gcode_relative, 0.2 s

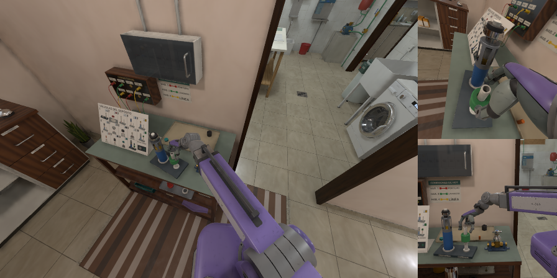R 507 425 158, -22 26 -94, 75 66 1, 62, tips 15 9 122, 24 85 123, 6 86 123, -9 31 78, -18 32 70. Base. Head 4 49. Camera 33 178 863, 65 4 -76, 7 -100 0

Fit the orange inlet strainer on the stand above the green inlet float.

G91 G1 X14.8 Y-4.3 Z30.6 A-0.8 B-0.6 C-1.0 S44.6
M100 (thumb) 0.0 7.5 0.0
M100 (index) 0.5 -7.4 0.0
M100 (middle) 0.0 -6.7 0.0
